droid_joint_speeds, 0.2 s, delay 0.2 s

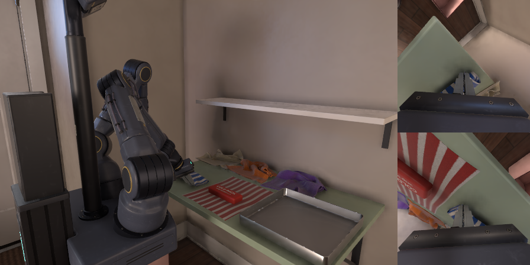R joints -84 68 -45 118 -53 0 65, 411 52 23, 59 0 -81, -57 70 -42, 2. L joints -28 40 -53 138 -35 -32 -20, 416 267 24, 58 0 -81, 58 70 41, 2. Torso joints 459. Base. Camera -248 -771 489, 64 74 -22, 76 -65 -1

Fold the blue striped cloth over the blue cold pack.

[0.00, 0.01, 0.00, 0.00, 0.01, 0.00, 0.00, 0.80, 0.01, -0.01, 0.00, 0.00, -0.02, 0.00, 0.00, 0.80, 0.000, 0.000, 0.000, 0.00]
